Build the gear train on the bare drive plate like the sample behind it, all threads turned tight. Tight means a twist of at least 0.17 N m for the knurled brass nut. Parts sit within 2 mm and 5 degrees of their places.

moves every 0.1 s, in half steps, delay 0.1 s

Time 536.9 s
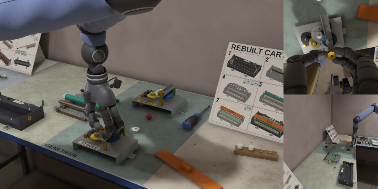C526 R464661513501600500566499425012t500481658i515516660m485515660e492529420

hold
hold
hold
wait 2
R496500502
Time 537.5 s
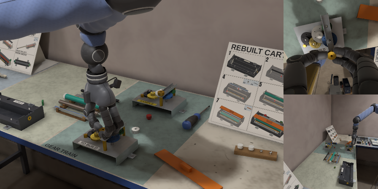C526 R464661513501600500566499425012t500481658i515516660m485515660e492529420

R496502500
R498504500
R498504500
R496504500
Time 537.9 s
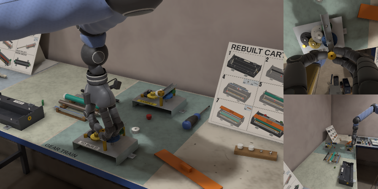C526 R464662513501600500566499425012t500481658i515516660m485515660e492530421

hold
hold
hold
hold
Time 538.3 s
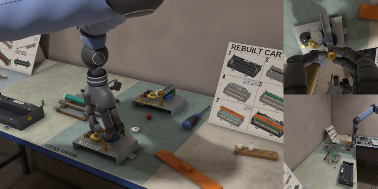C526 R464663512501600500566499425012t500481659i515516660m485515660e492531421

R496498500
R498500500
hold
R498500502
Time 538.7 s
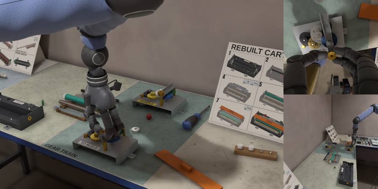C526 R464663512501600500566499425012t500481659i515516660m485515660e492531421

hold
R496500504
R494500501
hold
